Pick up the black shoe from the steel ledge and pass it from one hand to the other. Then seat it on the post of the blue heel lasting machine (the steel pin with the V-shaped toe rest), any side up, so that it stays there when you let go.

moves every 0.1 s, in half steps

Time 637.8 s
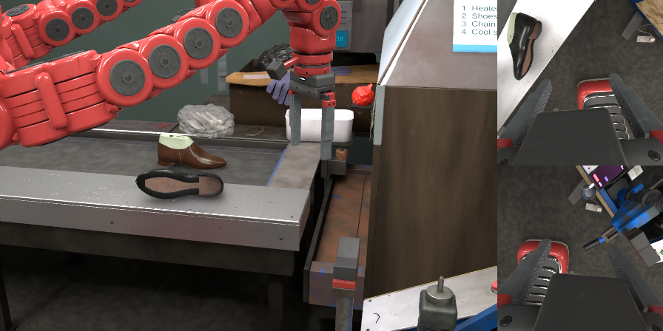C522 R526595505500600500552500415080e486533477 L476589605500600500553500415080e430528589

R497498499 L497498499
R497498504502502499500 L493504504
R498498510504504498500 L488510508501500497500e486510512
R501496520507508496500 L475528522502500495500e467534528
R501494533513512495500 L460546536500500491500e442552545
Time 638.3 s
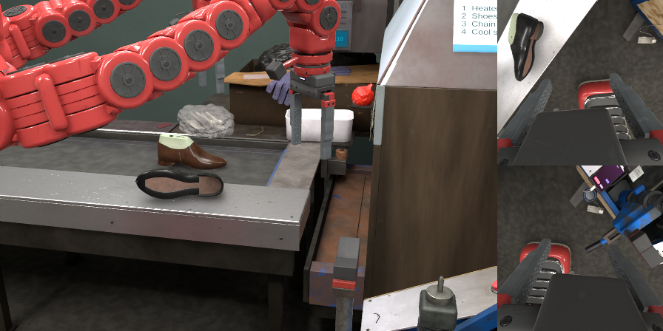C522 R526596507501600502550502413080e486534477 L474592607501600501553500415080e428529590

R504490547519518493500 L444568549500502487500e420562554
R508490559522522491500 L435582558499502485500
R509488565524524490500 L426592562500502482500
R508490568526524489500 L426594565500502482500
R508492559522522491500e489508501 L434584556500504482500e414596529
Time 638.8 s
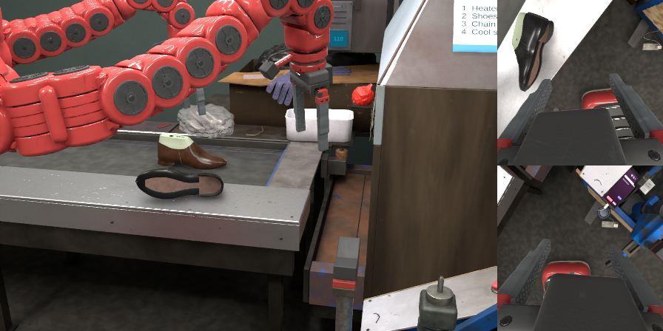C522 R528594519508598517537513408080e485539478 L461610619511599501551495414080e409545600

R508490546519518493500 L451560545500504487500e449598506
R506492533515514494500 L465542533501502488500e483602484
R504494525513510495500 L470538529500500491500e501594475
R506496524512510496500 L468540525499498494500e505580475
R507492530512512494500 L461550533499498494500e500574478
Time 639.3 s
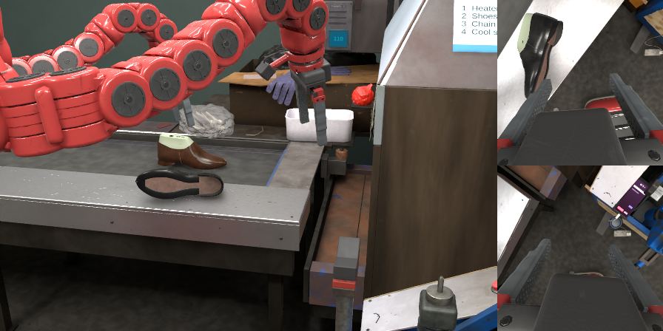C522 R529593526514596525528521406080e483540478 L454619626519598501550491414080e402564599

R507490544518516491500 L448566543500500491500e494582480
R509488556521522489500 L437582557502502486500e488594486
R510490563526524489500 L427594564501502484500e478602496
R510488567527526491500 L424598566502502486500
R511488566529526490500e480544526 L423598569503502485500
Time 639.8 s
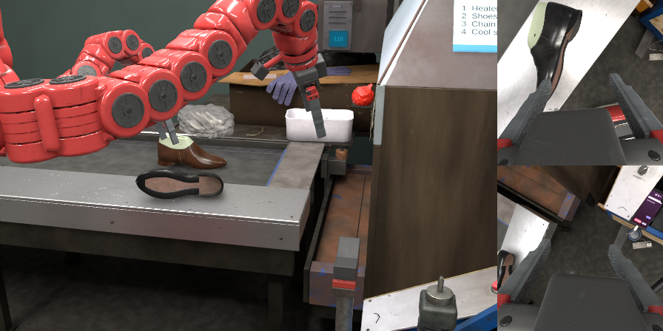C522 R532591538525590536515534407080e480544480 L441637638529596500548486413080e399582597

R510488563526524489500e478550536 L427592564503502485500
R510488558524522490500e475556544 L433584562503500485500
R509488549520520492500e477548543 L445568551503500487500
R507492535515514494500e482538536 L458550537502500490500
R504496521509510495500e490526528 L475528522501500493500
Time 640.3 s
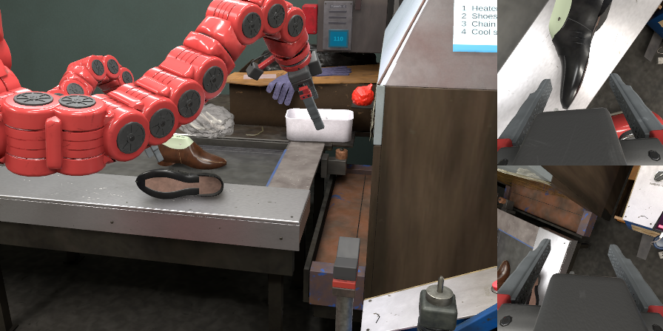C522 R534589549535582545505546411080e476554488 L429653649537593501545483413080e386595603

L488512511
hold
hold
hold
hold
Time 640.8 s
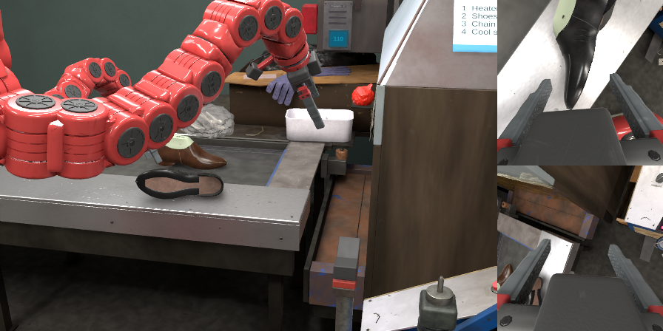C522 R534589550537581545504547412080e475555490 L428654650538592501545482413080e384596604

hold
L498496496
R496496497 L498494496
hold
hold
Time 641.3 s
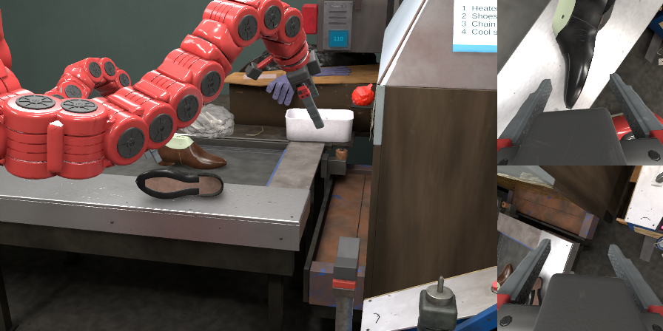C522 R534589550537581545504547412080e475555490 L428653650538592501545482413080e384596604

hold
L503506501503500496500
L508516503504500491500
L518534504509498482500
L528552506512496476500
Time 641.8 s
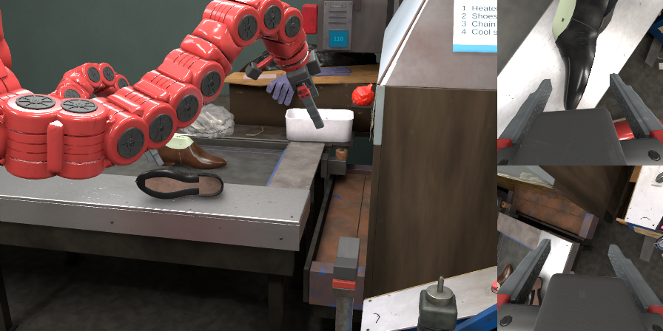C522 R534589550537581545504547412080e475555490 L430657651543590503545482412080e383598603

L539568509516494469500
Re502500499 L545576508517494467500e480568465
Re502500499 L546572510516494469500e477558478
L544564511515496477500e476540492
L540554509e481524512
